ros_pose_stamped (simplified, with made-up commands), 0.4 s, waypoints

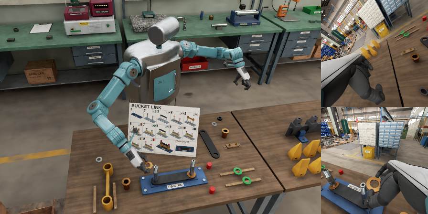R 547 -484 166, 30 57 -76, 89 -46 1, 27, tips 16 18 107, 16 75 108, 7 45 64. L 521 322 272, 0 0 -100, -100 7 0, 33, tips 15 -14 109, 15 -80 110, 7 -44 74. Base. Camera 1123 -939 1118, -58 53 -62, 67 75 2
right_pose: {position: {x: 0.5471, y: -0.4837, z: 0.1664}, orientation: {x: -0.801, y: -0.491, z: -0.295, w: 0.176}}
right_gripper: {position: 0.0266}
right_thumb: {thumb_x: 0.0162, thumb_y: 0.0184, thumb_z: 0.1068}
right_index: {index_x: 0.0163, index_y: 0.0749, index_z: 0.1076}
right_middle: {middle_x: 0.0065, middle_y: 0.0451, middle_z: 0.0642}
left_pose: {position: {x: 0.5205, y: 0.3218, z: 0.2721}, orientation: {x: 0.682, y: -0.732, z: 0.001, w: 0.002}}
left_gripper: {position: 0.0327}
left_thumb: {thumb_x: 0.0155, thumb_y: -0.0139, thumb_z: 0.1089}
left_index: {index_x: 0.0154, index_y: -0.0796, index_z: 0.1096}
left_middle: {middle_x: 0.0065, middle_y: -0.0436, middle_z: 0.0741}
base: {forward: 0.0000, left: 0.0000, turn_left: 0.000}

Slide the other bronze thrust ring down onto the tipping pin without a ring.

right_pose: {position: {x: 0.5594, y: -0.4585, z: 0.1578}, orientation: {x: -0.799, y: -0.491, z: -0.298, w: 0.179}}
right_gripper: {position: 0.0115}
right_thumb: {thumb_x: 0.0160, thumb_y: 0.0217, thumb_z: 0.1061}
right_index: {index_x: 0.0173, index_y: 0.0707, index_z: 0.1067}
right_middle: {middle_x: 0.0065, middle_y: 0.0451, middle_z: 0.0641}
left_pose: {position: {x: 0.5206, y: 0.3217, z: 0.2723}, orientation: {x: 0.683, y: -0.730, z: 0.007, w: 0.005}}
left_thumb: {thumb_x: 0.0154, thumb_y: -0.0138, thumb_z: 0.1089}
left_index: {index_x: 0.0154, index_y: -0.0801, index_z: 0.1096}
left_middle: {middle_x: 0.0066, middle_y: -0.0436, middle_z: 0.0742}
base: {forward: -0.0002, left: 0.0007, turn_left: 0.000}
